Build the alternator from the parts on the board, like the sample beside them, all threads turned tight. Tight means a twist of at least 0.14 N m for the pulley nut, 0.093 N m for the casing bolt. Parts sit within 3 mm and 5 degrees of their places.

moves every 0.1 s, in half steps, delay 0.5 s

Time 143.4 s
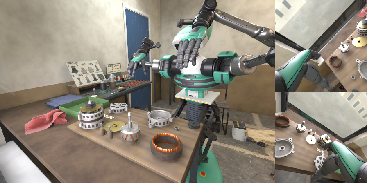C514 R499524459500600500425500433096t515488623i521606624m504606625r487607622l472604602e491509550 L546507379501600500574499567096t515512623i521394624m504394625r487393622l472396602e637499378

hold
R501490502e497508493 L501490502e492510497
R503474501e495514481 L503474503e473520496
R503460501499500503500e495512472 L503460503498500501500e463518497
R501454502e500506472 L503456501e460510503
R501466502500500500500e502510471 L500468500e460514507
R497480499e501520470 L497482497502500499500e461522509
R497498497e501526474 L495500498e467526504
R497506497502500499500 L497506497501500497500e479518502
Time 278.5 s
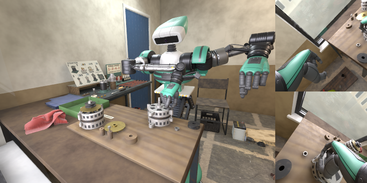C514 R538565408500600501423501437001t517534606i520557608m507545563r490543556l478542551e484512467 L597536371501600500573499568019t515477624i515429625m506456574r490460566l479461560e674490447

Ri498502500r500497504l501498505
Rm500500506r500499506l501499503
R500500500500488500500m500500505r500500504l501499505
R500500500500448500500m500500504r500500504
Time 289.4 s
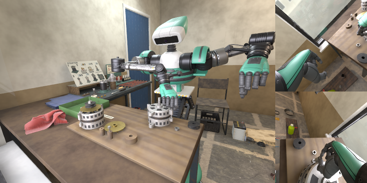C514 R537565407500600503508503400001t517535606i519558608m506544568r490541560l478540554e465510481 L597537371501600500573499568019t515477624i515429625m506456574r490460566l479461560e674490447

R502500499501526502500
Rt501512494r500501498l500501499
Rt501511494m500500499
Rt501508496i502492496r500500499e504490499
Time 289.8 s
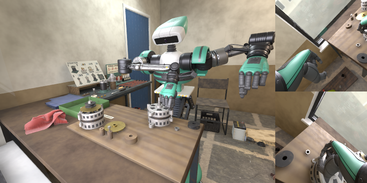C514 R538565408501600502436502423002t517534606i520557608m506544565r490542558l478541553e477512471 L597536371501600500573499568019t515477624i515429625m506456574r490460566l479461560e674490447

Rt500502499i500498499r500500501l500500501
Rt500499500i500501500m500500501
Rt500498500i499502500r500500501
Rt501497500i500502500
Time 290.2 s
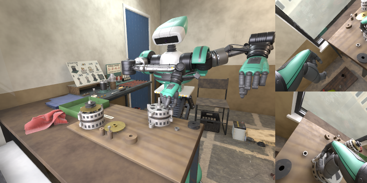C514 R538565408501600501422502437002t518534606i518557608m506545564r490543556l478542551e484513467 L597536371501600500573499568019t515477624i515429625m506456574r490460566l479461560e674490447

R500500500t500497500i499503500
Ri499504500m500499502r500499502l501499502
Ri500503500m500499505r500498503
Rm500499507r500499503l501498505
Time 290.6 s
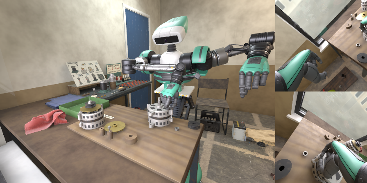C514 R538565408501600502422501437002t517534606i518558608m506545563r490543557l478542552e484512467 L598537371501600500573499568019t515477624i515429625m506456574r490460566l479461560e674490447

Rm500500506r500498504
R500500500500490500500m500500505r500498504l500500503
R500500500500452500500m500500502l500500502
R500498500498414501500m500500502r500500502e432486540
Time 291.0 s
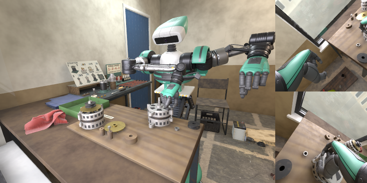C514 R538565408501600502422501437007t517531606i518562608m506544565r490542559l478541553e484512467 L597537371501600500573499568019t515477624i515429625m506456574r490460566l479461560e674490447

R498498501497394499500r500500502
R501498502499388498500l501499501
R501498502499388498500r500501501e435498553
R502498499497390499500
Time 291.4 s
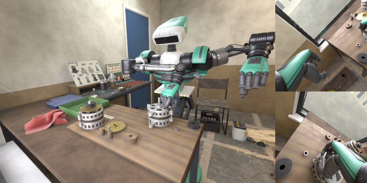C514 R538566408500600502426502433008t517531606i518563608m506544573r490540564l478540558e484512468 L598537371501600500573499568019t515477624i515429625m506456574r490460566l479461560e674490447

R501498497497396499500
R501496497497404497500e480500521
R499498498499408496500
R499498498499408498500
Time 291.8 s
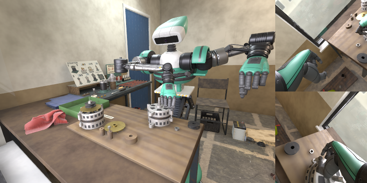C514 R538565407499600502491502400008t517531606i518563608m506544574r490540566l479539559e470511476 L597536371501600500573499568019t515477624i515429625m506456574r490460566l479461560e674490447

R501500497499406498500
R501500497497400499500
R501500497497392499500
R502500499500388500500e573516446
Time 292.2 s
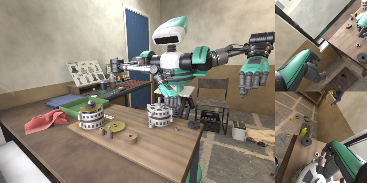C514 R538565407498600501558502419008t517531606i518563608m506544574r490540566l479539560e463511483 L597537371501600500573499568019t515477624i515429625m506456574r490460566l479461560e674490447

R503500501500388500500
R503500501498390501500e596480439
R503500501498406501500
R500498500498446501500
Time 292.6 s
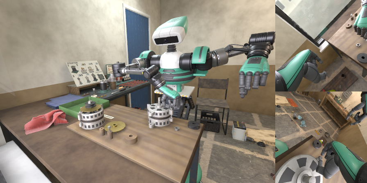C514 R538565407498600499597502474008t517531606i518563608m506544574r490540566l479539560e466518480 L597537371501600500573499568019t515477624i515429625m506456574r490460566l479461560e674490447

R498500501501480502500
hold
hold
Rt500504500i500495499
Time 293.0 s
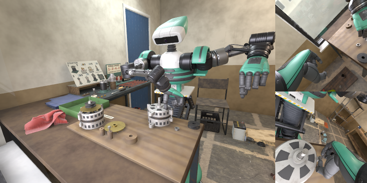C514 R539565407500600499587501550008t517531606i518563608m506544574r490540566l479539560e483519469 L597537371501600500573499568019t515477624i515429625m506456574r490460566l479461560e674490447

R500502500501502502500t500505500
Ri500495500
Ri500500501
R498500501500502500500t500498499i500498499
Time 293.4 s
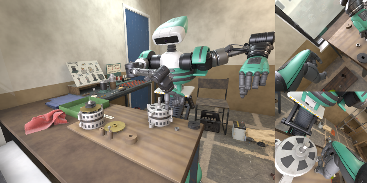C514 R539565407500600499578501563008t517531606i518563608m506544574r490540566l479539560e490517465 L597537371501600500573499568019t515477624i515429625m506456574r490460566l479461560e674490447

Rt501506496i502491495m500500498r500500498l500501498
R500502500500516500500i502492495m500500497r500500497l500500498
R497500499498556501500t501507497i502491495m500500497l500500497
R497500499500592500500t501508497i502490495m500500497r500500497
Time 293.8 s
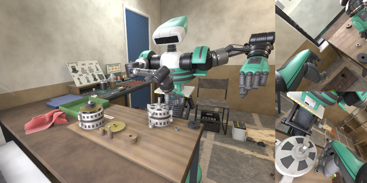C514 R539566407499600499578501562001t517535606i518559608m506544574r490540566l479539560e490517465 L598537371501600500573499568019t515477624i515429625m506456574r490460566l479461560e674490447

R496500501500610500500t500508496m500500497l500501498
R496500501502612499500t500509495i501489494m500500497r499501498l500501498
R497500503501612497500
R497500503499610498500t501510495i501488493m500500498r500501498
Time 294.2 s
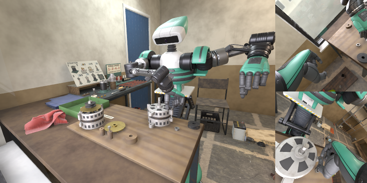C514 R539566407499600499583501555001t518535605i519558608m506544572r490540564l479539558e489518465 L598537371501600500573499568019t515477624i515429625m506456574r490460566l479461560e674490447

R500500504500610500500t501511495i503487493r500501498l500500499
R500500504502610499500t501511494m500500498r500501498l500501498
R500500506502610499500t501512494i503486492
R500500506502608499500t501512493i502486491m500501498r500500498
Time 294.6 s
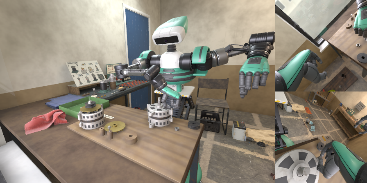C514 R538566407498600501598503483001t518535605i518558608m506544568r490541561l479540555e471520476 L597537371501600500573499568019t515477624i515429625m506456574r490460566l479461560e674490447

R502502506500608500500t501513493i502485491r500501498l500500499
R501502504501610502500t501512493i503486491m500501498
R501502502501612502500t501511494i502486492l500501499
R501502502501612502500i502487492r500500499
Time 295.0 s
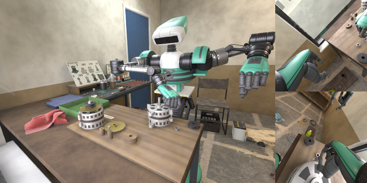C514 R538566407499600502558502418001t518536606i519558608m506544566r490542559l478541553e462513484 L597537371501600500573499568019t515477624i515429625m506456574r490460566l479461560e674490447

R500502500501612502500t501511494
R500500500501596502500t501510494
R500500500501556502500i501489493
Rt501510495
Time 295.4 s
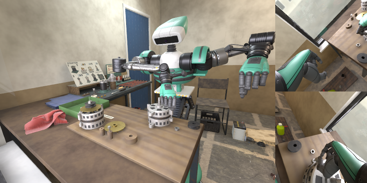C514 R538566407501600502484502401001t518536606i518558608m506545564r490543557l478541552e467510479 L597536371501600500573499568019t515477624i515429625m506456574r490460566l479461560e674490447

Rt501510495i499491494
Rt501509495i498492495
R500502500t501506497i500495497e502490499
Rt501501499i503498499
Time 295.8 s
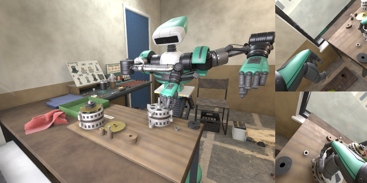C514 R538565408502600501424502435001t518535606i521557608m506545563r490543556l478542551e481513469 L597537371501600500573499568019t515477624i515429625m506456574r490460566l479461560e674490447

Rt500499500i502500500
Rt500498500i501501500
Rt500497500i501503500
Rt500497500i501503500
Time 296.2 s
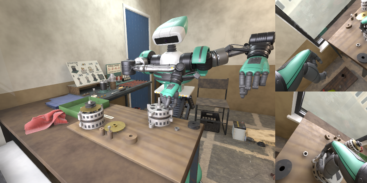C514 R538565408501600501422502437002t517534606i519557608m506545563r490543556l478542551e483514468 L598537371501600500573499568019t515477624i515429625m506456574r490460566l479461560e674490447

Rt500497500i500505500m500499502r500499501l500499501
Rt500499501i499504501m500499505r500498504
Ri497503501m500498507l501499503
Ri497501500m500499507r500499507l501498506
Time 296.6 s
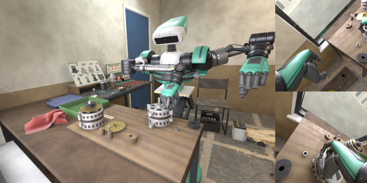C514 R538566408501600501422502437003t518533606i522557607m506545563r490543556l478542551e483513468 L597537371501600500573499568019t515477624i515429625m506456574r490460566l479461560e674490447

R500498500500484500500m500500505
R500498500500444500500i498500500m500501503r500500504l500500503
R500498500500408500500r500500502l500500502e434486539
R498498501499392498500m500500501
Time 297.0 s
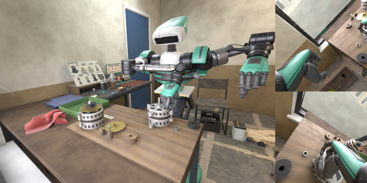C514 R538566408501600501422502437008t518530606i522563608m506544567r490541559l478541552e484513468 L597537371501600500573499568019t515477624i515429625m506456574r490460566l479461560e674490447

R500500500497388499500e428496556
R500498500497388499500m500500501
R502498499497392499500
R502498499499398496500e469500531
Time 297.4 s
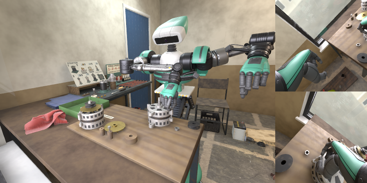C514 R538566408501600502440502420008t518530607i519563608m506544573r490540565l478540558e480512469 L598537371501600500573499568019t515477624i515429625m506456574r490460566l479461560e674490447

R501498497499404496500
R499498498497408499500
R499498498497408499500
R501500497499404498500
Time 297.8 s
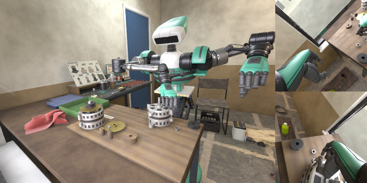C514 R538566407499600502514502401008t518530607i518563608m506544574r490540566l478539559e466511480 L597536371501600500573499568019t515477624i515429625m506456574r490460566l479461560e674490447

R501500497499398498500
R502500499500392500500e560524451
R502500499498388501500
R503500501498388501500e589496437
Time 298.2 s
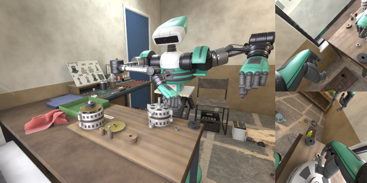C514 R538566407498600501573502432008t518530607i518563608m506544574r490540566l478539559e462512484 L597537371501600500573499568019t515477624i515429625m506456574r490460566l479461560e674490447

R503502501498388501500e599482440
R501500502500412500500
R500498500500454500500
hold
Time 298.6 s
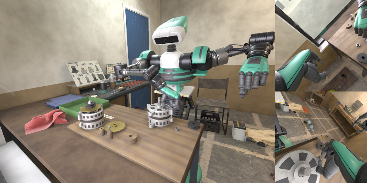C514 R538566407498600500600502498008t518530607i518563608m506544574r490540566l478539559e470520477 L597537371501600500573499568019t515477624i515429625m506456574r490460566l479461560e674490447

hold
hold
hold
Rt500503500i500497500
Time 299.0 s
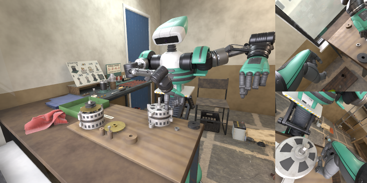C514 R539566407500600500579500561008t518530607i518563608m506544574r490540566l478539559e488518466 L598537371501600500573499568019t515477624i515429625m506456574r490460566l479461560e674490447

R503500501t499505500i500495500
R503502501i500495500
R503502501500502500500t500503500
Ri500499500
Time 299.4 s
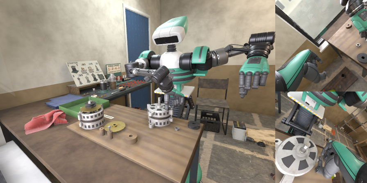C514 R539566407500600499578501563008t518530607i518563608m506544574r490540566l478539559e490517465 L597537371501600500573499568019t515477624i515429625m506456574r490460566l479461560e674490447

Rt501501498i501496498m500500499
R500500500500506500500t501509494i502489494m500500497r500500498l501500498
R500500500501544502500t502516489i504483488r500500497
R497500499501584502500i504483488m500500497r500500497l501501497
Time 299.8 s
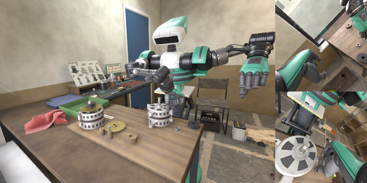C514 R539566407499600499578501563001t517535607i518559608m506544574r490540566l478539559e490518465 L597537371501600500573499568019t515477624i515429625m506456574r490460566l479461560e674490447

R496498501502606499500t502517490i504482489m500500497r500500497
R496498501501610497500t502516491i504483490m500500497r500500497l500500498
R498498501499612498500t502515491i504484490m500500497r500500497l500500498
R499500503500610500500t501513492i503485491m500500497r500500497l500500498
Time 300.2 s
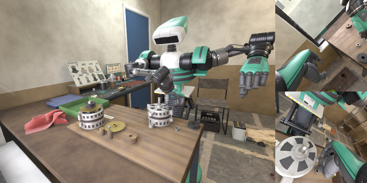C514 R539566407499600499581501559001t518535606i518558608m507544572r490540565l479539558e490518465 L598537371501600500573499568019t515477624i515429625m506456574r490460566l479461560e674490447

R500500504500610500500t501512493i503487492m500500497l500501498
R500500504502608499500t501510494i502489493m500500497r500501497l500501498
R500500504502606499500t501509495i502490494m500500497l500501498
R500500504503604501500m500501498
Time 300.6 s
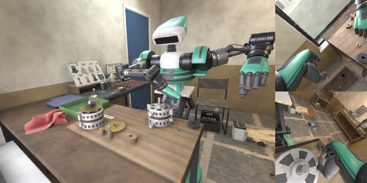C514 R539566407498600501599502489001t518535606i518557608m507544569r490540561l479540555e473520475 L597537371501600500573499568019t515477624i515429625m506456574r490460566l479461560e674490447

R501500504501606502500t501508496i502490495r499501499l500501499
R501500504501610502500i502491495m500501499
R501500502499612503500t501507496r500502499
R501500502501612502500
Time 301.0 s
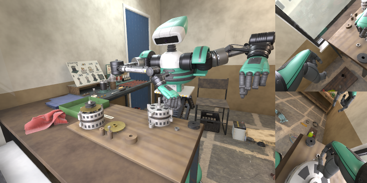C514 R538566407499600502563502422001t517535606i518557608m507544565r490541557l478541552e463514483 L597537371501600500573499568019t515477624i515429625m506456574r490460566l479461560e674490447

R501500502501612502500
R502500499501604502500
R502500499501568504500
hold
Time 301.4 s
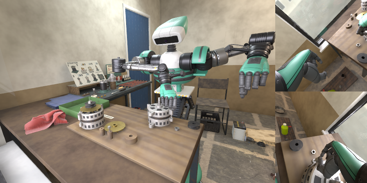C514 R538566407501600502492502400001t517535606i519557608m507545563r490542556l478542551e466510480 L597537371501600500573499568019t515477624i515429625m506456574r490460566l479461560e674490447

R502500499501506502500i501492496
hold
Rt501507497
Rt501505498i501494497e502490499
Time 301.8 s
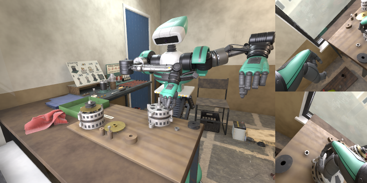C514 R538566408502600501427502431002t517534606i519557608m507545562r490543556l478542551e480513470 L597536371501600500573499568019t515477624i515429625m506456574r490460566l479461560e674490447

Rt500502499i500498499
Rt500499500i500501500
Rt500498500
Rt500497500i500502500
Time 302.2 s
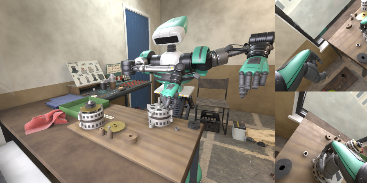C514 R538566408501600501423501436002t517534606i518557608m507545562r490543556l478542551e483514468 L597537371501600500573499568019t515477624i515429625m506456574r490460566l479461560e674490447

Rt500497500i500503500
Rt500497500i499504500m500500501
Rt500499500i499504499m500499505r500499502l500500503
Rt501500500m500499506r500498506l501498505
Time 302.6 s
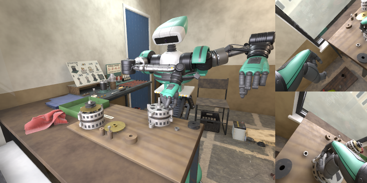C514 R538566408501600501423501436002t517534606i518558608m507545562r490543556l478542551e483513468 L597537371501600500573499568019t515477624i515429625m506456574r490460566l479461560e674490447

Rm500500506r500499504l501497506
R500498500500492500500m500500506r500499506l500499503
R500498500500456500500m500499505r500499505l500500502
R500500500499416498500r500498503l500500502
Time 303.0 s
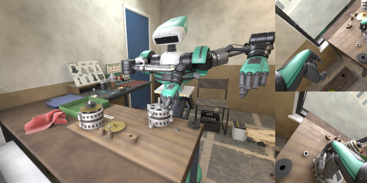C514 R538566408501600501423501436008t517530606i518561608m507545563r490543556l478542551e484513468 L597537371501600500573499568019t515477624i515429625m506456574r490460566l479461560e674490447

R498500501497396499500r500500502e420488553
R498498501497390499500m500500501
R500498500497388499500
R502498499499390498500l501499501
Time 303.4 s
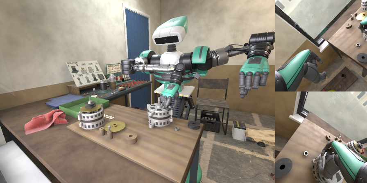C514 R538566407501600501427501432008t518530606i518563608m507544572r490541563l478540557e483513468 L598537371501600500573499568019t515477624i515429625m506456574r490460566l479461560e674490447

R502498499499396498500e466494533
R499498498497404499500
R499498498497408497500
R501498497499410496500
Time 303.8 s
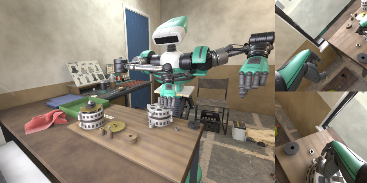C514 R538566407500600502490502400008t518530606i518563608m507543574r491540566l478540559e470511477 L597536371501600500573499568019t515477624i515429625m506456574r490460566l479461560e674490447

R501500497499408498500
R501500497498400501500
R501500497498392501500e557526454
R502500499499390498500
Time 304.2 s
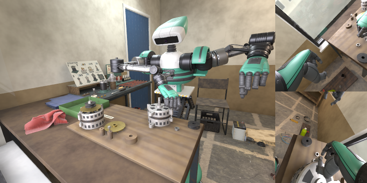C514 R538566407498600501558502419008t518530606i518563608m507543574r491541566l479539560e463511483 L597537371501600500573499568019t515477624i515429625m506456574r490460566l479461560e674490447

R503498501499390498500
R503502501498388501500e597484441
R501500502498402501500
R500498500499442503500
